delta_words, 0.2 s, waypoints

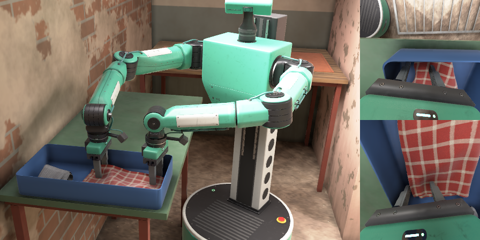R -258 710 1173, 1 100 5, -17 5 -98, 53. L -69 713 1134, -1 100 -4, -30 -4 -95, 51. Base. Camera 731, 1 41 91, 100 -2 0

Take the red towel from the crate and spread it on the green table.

R down 7 away 1 tipaway 0 open 1 L down 6 away 1 tipaway 0 open 1 B500500500
